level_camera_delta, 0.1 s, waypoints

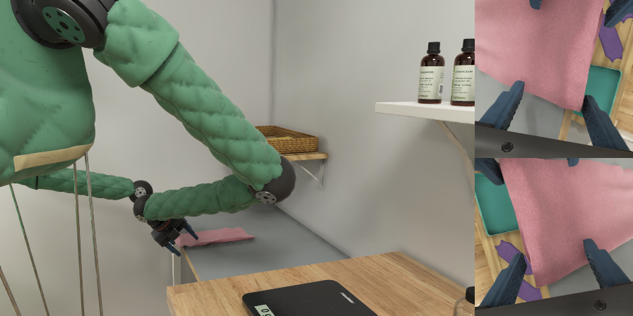R -174 556 1362, 52 75 42, 73 -64 25, 70. L -207 556 1460, 67 74 -3, -73 64 -24, 70. Base. Camera 1360, 0 18 98, 100 0 0

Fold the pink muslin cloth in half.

R501487500501501500500 L500488500500500500500 B500500500
